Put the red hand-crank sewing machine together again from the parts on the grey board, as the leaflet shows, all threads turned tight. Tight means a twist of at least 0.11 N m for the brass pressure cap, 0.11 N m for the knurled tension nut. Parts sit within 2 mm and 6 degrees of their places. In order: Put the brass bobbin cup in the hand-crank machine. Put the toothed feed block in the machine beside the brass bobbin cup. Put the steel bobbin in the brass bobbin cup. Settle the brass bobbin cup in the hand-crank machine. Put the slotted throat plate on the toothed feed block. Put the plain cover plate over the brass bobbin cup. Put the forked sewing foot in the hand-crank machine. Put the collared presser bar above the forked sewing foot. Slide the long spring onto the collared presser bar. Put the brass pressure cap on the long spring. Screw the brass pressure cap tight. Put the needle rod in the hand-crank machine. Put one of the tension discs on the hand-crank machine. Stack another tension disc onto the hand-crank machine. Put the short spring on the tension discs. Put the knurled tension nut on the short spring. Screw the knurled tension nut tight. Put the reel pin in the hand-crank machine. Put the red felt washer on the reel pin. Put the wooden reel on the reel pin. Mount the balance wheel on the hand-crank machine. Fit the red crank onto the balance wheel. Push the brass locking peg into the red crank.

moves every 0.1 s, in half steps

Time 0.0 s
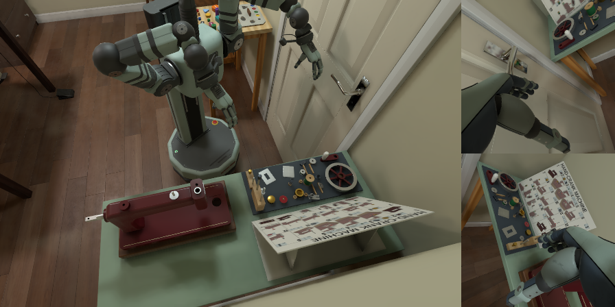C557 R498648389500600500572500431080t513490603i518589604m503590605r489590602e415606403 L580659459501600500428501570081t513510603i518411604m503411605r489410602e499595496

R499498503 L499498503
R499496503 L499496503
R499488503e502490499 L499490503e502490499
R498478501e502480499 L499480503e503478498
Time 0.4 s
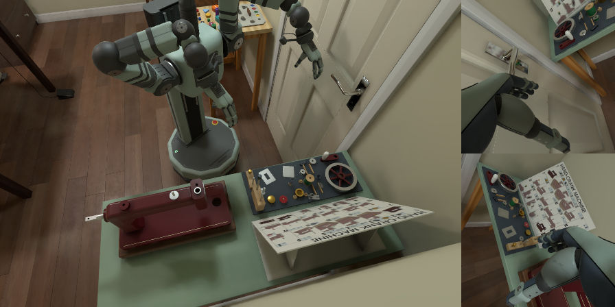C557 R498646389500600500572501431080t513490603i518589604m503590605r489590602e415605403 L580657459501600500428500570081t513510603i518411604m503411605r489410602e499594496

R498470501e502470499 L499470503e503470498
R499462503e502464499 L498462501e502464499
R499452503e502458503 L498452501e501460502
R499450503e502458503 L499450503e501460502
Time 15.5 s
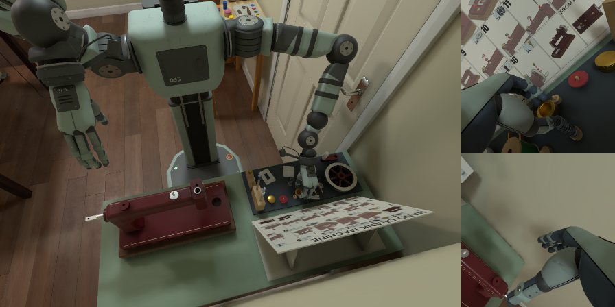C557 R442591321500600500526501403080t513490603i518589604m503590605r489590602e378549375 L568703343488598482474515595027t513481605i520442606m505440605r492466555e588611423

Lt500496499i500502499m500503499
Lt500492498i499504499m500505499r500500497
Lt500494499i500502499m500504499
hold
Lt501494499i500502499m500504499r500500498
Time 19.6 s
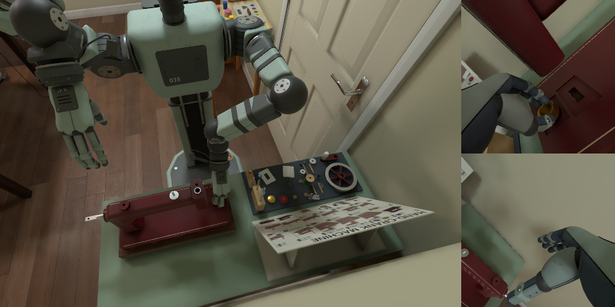C557 R442591321500600500526501403080t513490603i518589604m503590605r489590602e378549375 L491690330487598483474513596019t512477604i519450604m505441606r492464547e538601364

hold
L502498503
hold
L502498503
hold
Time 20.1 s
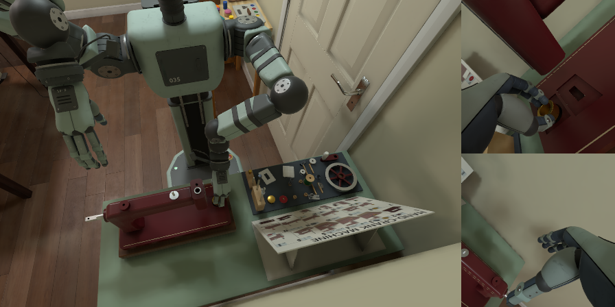C557 R442591321500600501526501403080t513490603i518589604m503590605r489590602e378549375 L491690330487598483474513596019t512477604i519450604m505441606r492464547e538601364

Lt501492498m500511496
hold
L501498502497500499500
L501498504493500497500
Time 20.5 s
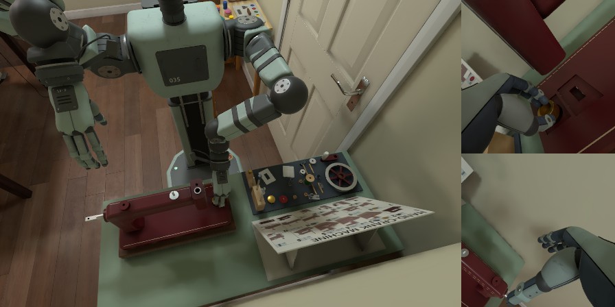C557 R442591321500600501526501403080t513490603i518589604m503590605r489590602e378549375 L492690330488598481474515595019t513477604i519450604m505442606r492464547e538601364

L499498506491500497500
L498498504489500498500
L498498504489500498500
L499498506490500499500
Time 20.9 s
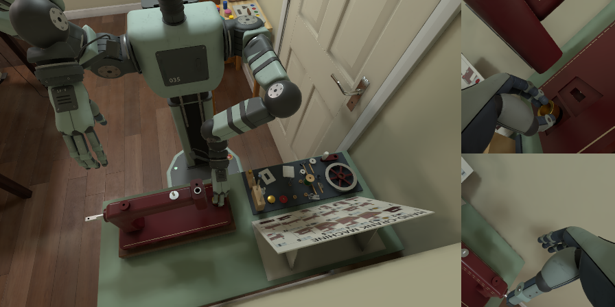C557 R442591321500600501526501403080t513490603i518589604m503590605r489590602e378549375 L491690330490596474475523594019t513477604i519450604m505442606r492464547e535604363

L499498503493500500500
L499498503
hold
hold
hold
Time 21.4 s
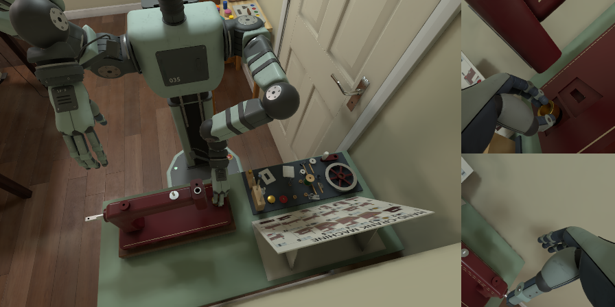C557 R442591320500600500526501403080t513490603i518589604m503590605r489590602e378549375 L491690330490595472475525593019t513477604i519450604m505442606r492464547e534605363

L501500504499500498500
L501500504496500498500
hold
L501500504496500498500
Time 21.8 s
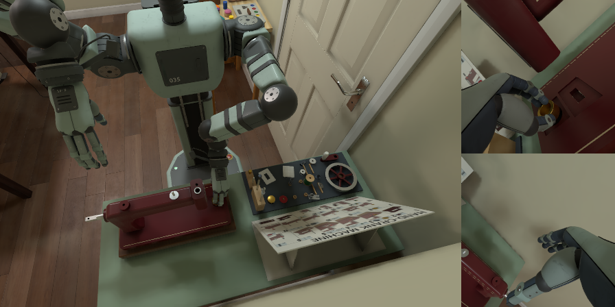C557 R442591321500600501526501403080t513490603i518589604m503590605r489590602e378549375 L491690330491595470475527593019t513477604i519450604m505442606r492464547e533606362

L501502504
L501504504497498499500e485502496
L501504504e481496496
L499502503e486492497
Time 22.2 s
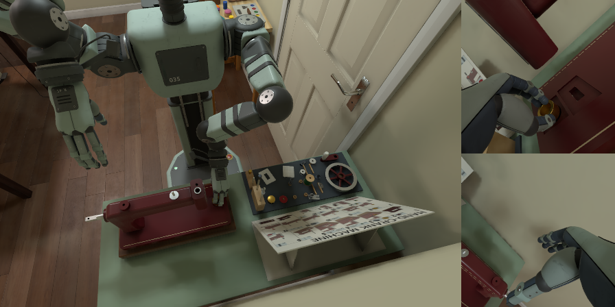C557 R442591320500600500526500403080t513490603i518589604m503590605r489590602e378549375 L491691330492595468475529592019t513477604i519450604m505442606r492464547e530607362

L499502503e493494500
hold
L501504504
L501506504
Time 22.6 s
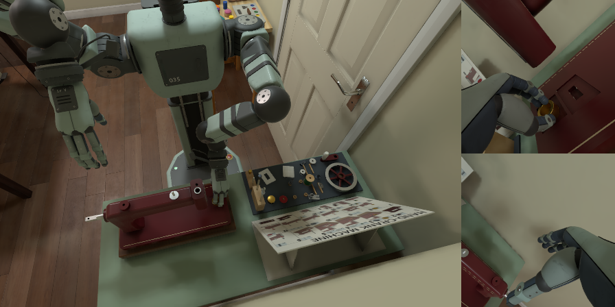C557 R442591321500600500526500403080t513490603i518589604m503590605r489590602e378549375 L491692330492595468475529592019t513477604i519450604m505442606r492464547e529607361

L501504504
L502502503
hold
L499498503
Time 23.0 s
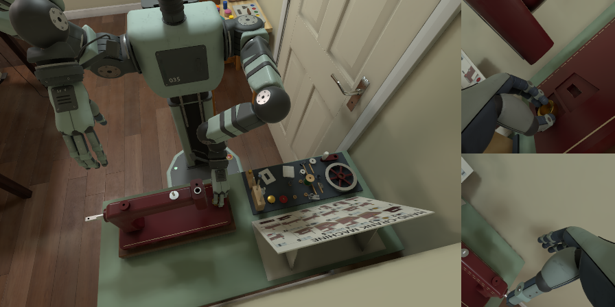C557 R442591321500600500526501403080t513490603i518589604m503590605r489590602e378549375 L491693330492595468475529592018t513477604i519450604m505441606r492464547e529607361

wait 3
L501498504
hold
Lt499495499m500508497
Lt500498500m500502499
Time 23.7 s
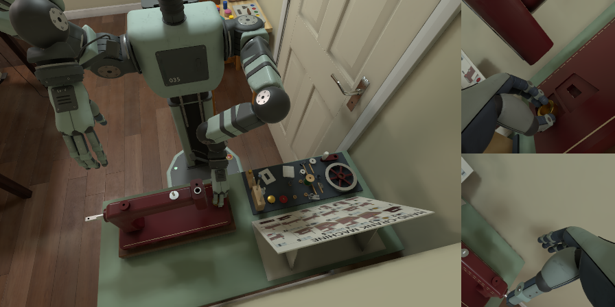C557 R442591320500600501526501403080t513490603i518589604m503590605r489590602e378549375 L491693330492595468475529592019t513477604i519450604m505441606r492464547e529607361

Lt500501500m500499500
Li500499500
Lt500502500i500498500m500499500
hold
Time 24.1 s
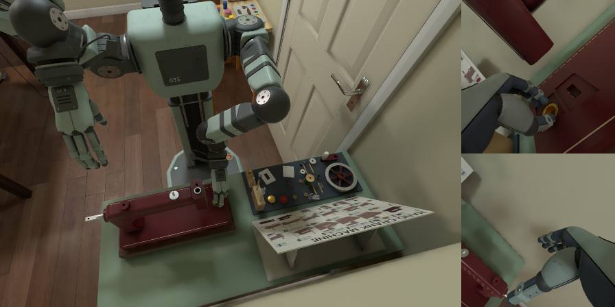C557 R442591321500600500526501403080t513490603i518589604m503590605r489590602e378549375 L491693330492595468475529592020t513477604i519450603m505440606r492464547e529607361

Lt500505500i500496500m500496500
Lt500510500i500490501m500494499r500501503
Lt500513500i500488501r500501504
Lt499514501i500490502r500501504
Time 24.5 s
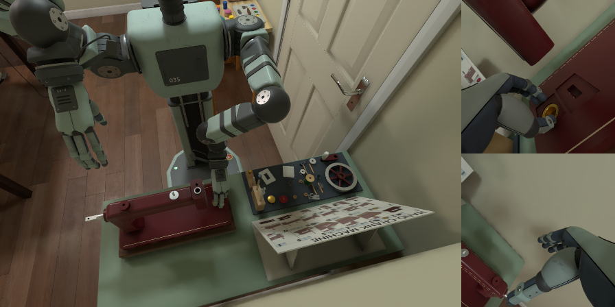C557 R442591320500600501526501403080t513490603i518589604m503590605r489590602e378549375 L491692330492594468474529592029t513480603i520441604m505435605r492465549e529607361

Lt499515501i500494501r500501505
Lt499515501r500501505
Lt499516501m501500500
Lt498516501
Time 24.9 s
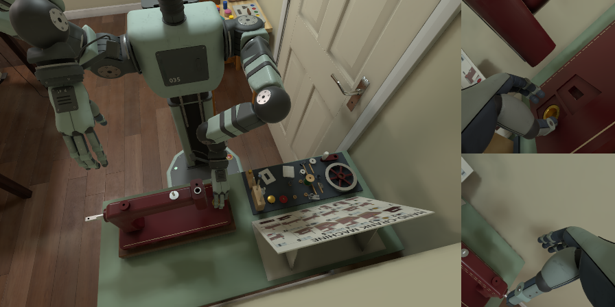C557 R442591320500600501526501403080t513490603i518589604m503590605r489590602e378549375 L491692330492594468474529592035t514482604i520435605m505434605r492466555e529607361

L498500508t498517500
L498492508t498518500e494490499
L498484508e487478499
L500476507t499512500e482464502
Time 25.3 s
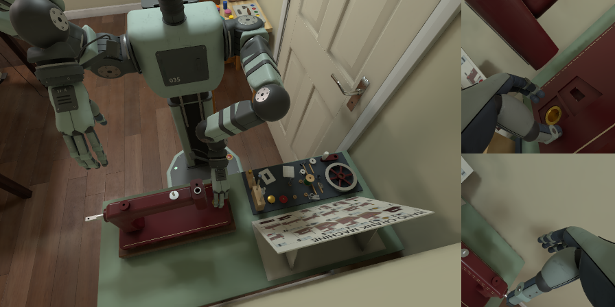C557 R442591321500600500526500403080t513490603i518589604m503590605r489590602e378549375 L491690330492595468474529592050t512497604i520435605m506434605r492466555e527604361

L501470504t500496500e482458502
L501480502t501489500e487474499
Lt501488500
Lt501492500
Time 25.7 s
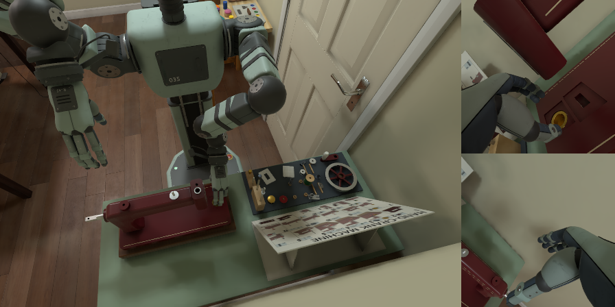C557 R442591321500600500526500403080t513490603i518589604m503590605r489590602e378549375 L491686330492594468474529592044t512491604i520435605m506434605r492466555e525599361

hold
L501498504i500499500
Lt500502501i500495501m499505498
Lt500510501i498487501m499517489
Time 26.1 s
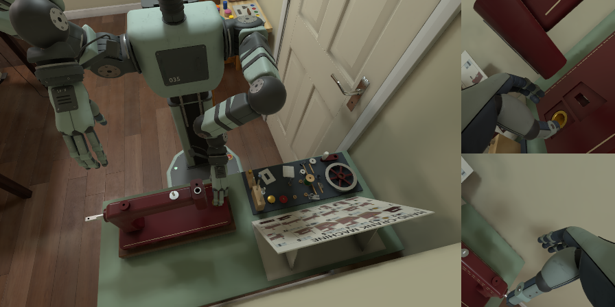C557 R442591321500600501526501403080t513490603i518589604m503590605r489590602e378549375 L491686330492595468474529592042t513489605i520432606m505437604r492466555e524599361

Lt500518500i496481500m499527473
Lt500520499i495482498m500522466
Li495488497m501513473
Lm501504485
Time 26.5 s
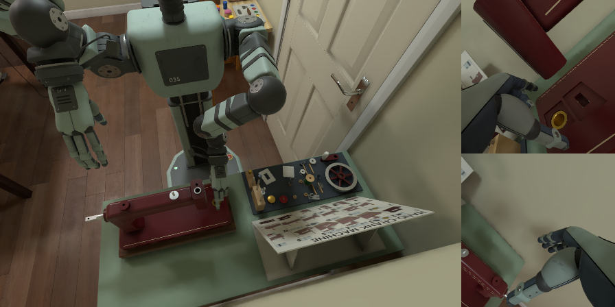C557 R442591320500600501526501403080t513490603i518589604m503590605r489590602e378549375 L491686330492595468474529592059t513509604i514412604m505463569r492466555e524599361

Lt500503499
Lm500501495
Lm500500496
hold
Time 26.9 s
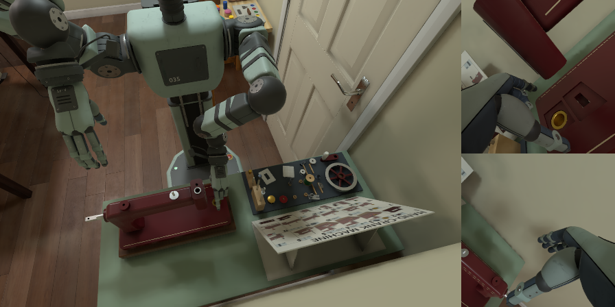C557 R442591320500600500526501403080t513490603i518589604m503590605r489590602e378549375 L491686330492595468474529592060t513510603i513412604m505463562r492466555e524599361

hold
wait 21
L509478506t500494502i500502501e501470504
L519456507500502500500t500490501i500505501e499438510
L528436510t500487501i500508501e499410520
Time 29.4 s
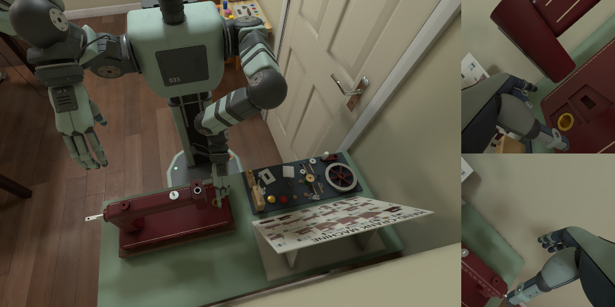C557 R442591320500600501526501403080t513490603i518589604m503590605r489590602e378549375 L493682330492594468475529592055t513506604i513414605m505463562r492466555e524592362

L537424512t500488500i500510500e518404531
L545418511t500489500i500510500e558414543
L553414508t500490500i500511500e592424559
L564418506t500489500i500511500e612440574
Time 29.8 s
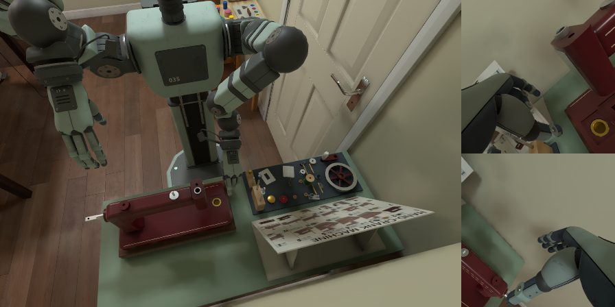C557 R442591321500600500526500403080t513490603i518589604m503590605r489590602e378549375 L502664332492594468475529592034t513492605i513427605m505463562r492466555e535573371

L571426506500500500500t500496500i500511500e626458589
L577446507t500498500i500505500e624490593
L581466506t500499500i500505500e625520597
L582492508t500498500e619550596
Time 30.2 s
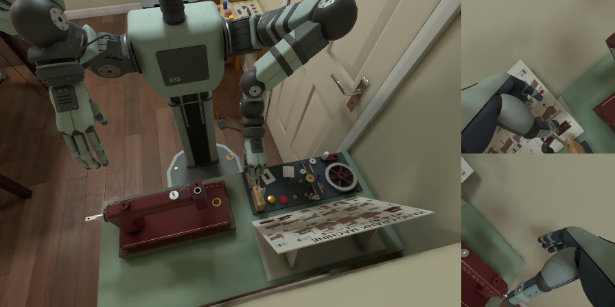C557 R442591321500600500526501403080t513490603i518589604m503590605r489590602e378549375 L519652333492595468475529592024t513487605i513436605m505463562r492466555e562569392

L584512511t500496500e609570598
L577524514499498498500t500496499i500504499e585574588
L564528517497494499500t500499500i499500500
L551528519495486503500t500499500
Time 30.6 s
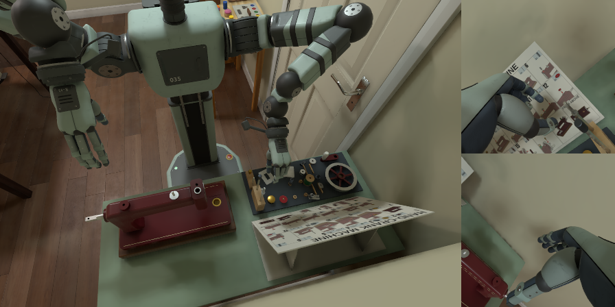C557 R443591321500600500526501403080t513490603i518589604m503590605r489590602e378549375 L536657336492594468473529592019t513483604i513440605m505463562r492466555e581584411

L540526517493478507500
L537528519491472508500
L538528521489468509500
L536528522489466509500
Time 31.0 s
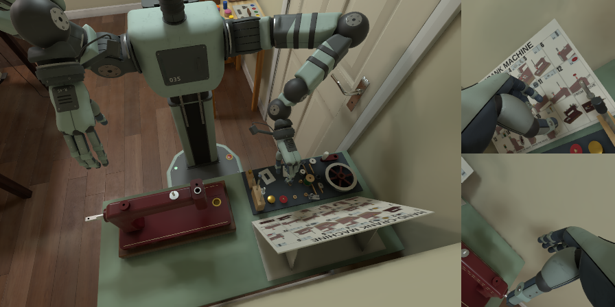C557 R442591321500600500526501403080t513490603i518589604m503590605r489590602e378549375 L545663339493592460453532582019t513483604i512438605m505463562r492466555e586593419

L532526522489466509500
L527524518488468511500e508534512
L522524519489470509500e500510493
L523524521489468509500e481466443
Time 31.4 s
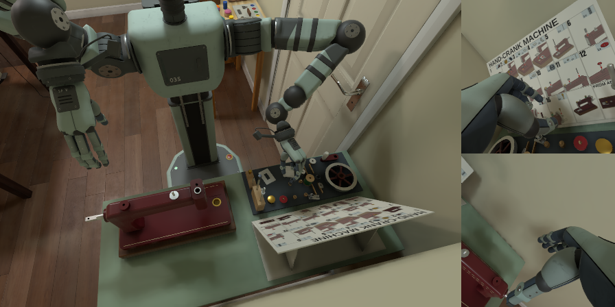C557 R442591321500600500526501403080t513490603i518589604m503590605r489590602e378549375 L552669344497588452432534565019t513483604i512438605m505463562r492466555e587598420

L522520519489466509500e470458419
L522520519488466508500e478488442
L524522522489466509500e493518468
L522522522488466511500e500536486
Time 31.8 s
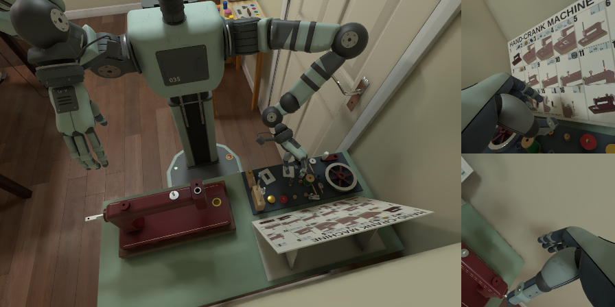C557 R442591320500600501526501403080t513490603i518589604m503590605r489590602e378549375 L557674347505583445416533543019t513483604i512438605m505463562r492466555e583594407

L521524524488466511500e503542493
L520522523488466511500
L520522523489466509500
L518522524489466509500e504544502
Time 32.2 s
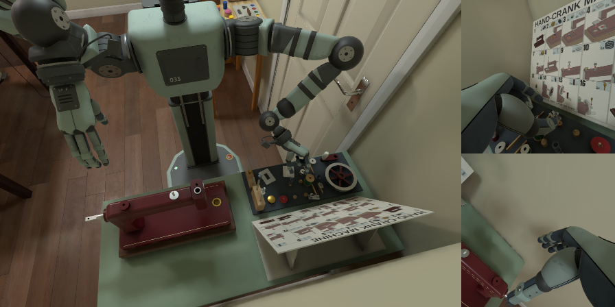C557 R442591321500600500526500403080t513490603i518589604m503590605r489590602e378549375 L563679352513579440406528517019t513483604i512438605m505463562r492466555e583603406

L518522524489466509500e503544505
L518522524489466509500e499542503
L517524525488466511500e498540501
L518524527488468511500
